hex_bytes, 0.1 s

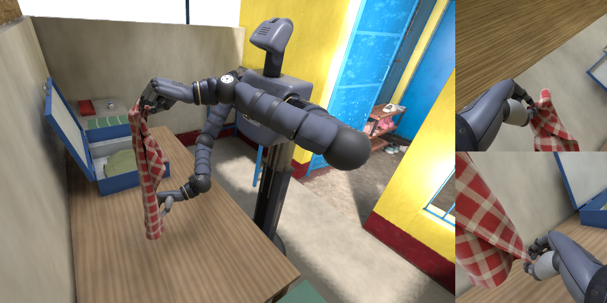R -227 639 556, -35 47 -81, -93 -15 32, 11, tips 15 33 124, 21 59 125, 4 60 125, -12 59 122, -28 62 109. L -201 226 553, -70 71 -10, 70 71 11, 0, tips 16 -40 123, 17 -55 125, 7 -45 63, -10 -43 56, -22 -42 51. Base. Camera 806, 4 52 85, 100 -7 0

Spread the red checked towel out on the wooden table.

800800800800800800FFF80E8757C98007BA7F08007DC7F9800800800800800800800800800800800800FFF800800800800800800800800800800800800800800800800800800
